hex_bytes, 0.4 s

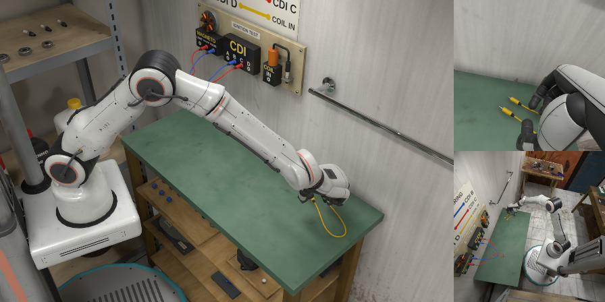R 250 981 982, -11 95 28, 91 -1 41, 10, tips 25 44 154, 25 90 157, 9 62 105, -14 57 94, -30 56 85. Base. Camera 1049, -1 63 78, 100 2 0

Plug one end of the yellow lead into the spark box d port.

7E78639467AA7F476FED2800800800800800800800800800800800800800800800800800800
